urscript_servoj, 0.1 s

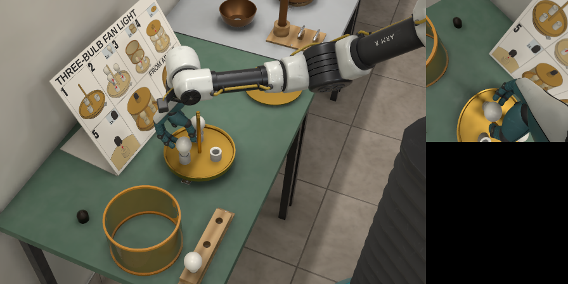R joints 21 36 68 30 -84 34, 434 -510 105, -29 36 -89, 63 -62 -46, 41, tips 8 20 123, 23 78 125, 5 75 125, -10 42 56, -22 41 51. Torso joints 439. Base. Camera 731 346 1115, -27 -61 -75, -91 41 -1
servoj([0.3681, 0.6326, 1.1895, 0.5254, -1.4579, 0.5854])
rq_move(145)
set_thumb([0.008, 0.020, 0.123])
set_index([0.023, 0.078, 0.125])
set_middle([0.005, 0.075, 0.125])
set_ring([-0.010, 0.042, 0.056])
set_little([-0.022, 0.041, 0.051])
set_torso([0.439])
set_base([0.000, 0.000, 0.0000])

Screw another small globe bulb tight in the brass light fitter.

servoj([0.3654, 0.6722, 1.2794, 0.5659, -1.5386, 0.5951])
rq_move(84)
set_thumb([0.014, 0.009, 0.124])
set_index([0.023, 0.085, 0.125])
set_middle([0.006, 0.088, 0.124])
set_ring([-0.010, 0.040, 0.062])
set_little([-0.021, 0.039, 0.056])
set_base([0.000, 0.000, -0.0006])
